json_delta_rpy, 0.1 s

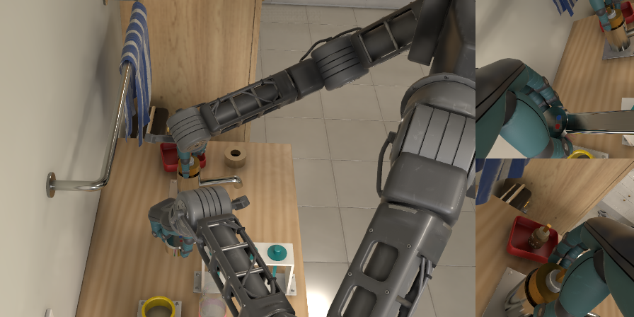R 552 -57 112, 0 0 -100, 31 -95 0, 53, tips 16 13 125, 24 81 126, 7 81 126, -10 43 56. L 430 237 207, 0 0 -100, -88 47 0, 36, tips 16 -20 124, 24 -71 125, 6 -70 125, -10 -43 56. Base. Camera 60 919 1155, 26 -68 -68, -91 -40 5

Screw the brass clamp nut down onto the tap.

{"right": {"position": {"x": 0.0, "y": 0.2, "z": -0.5}, "rotation": {"roll": 0.0, "pitch": 0.3, "yaw": 10.9}, "grip": 0.57, "ring": {"ring_x": 0.0, "ring_y": -1.5, "ring_z": 2.6}}, "left": {"grip": 0.21}}
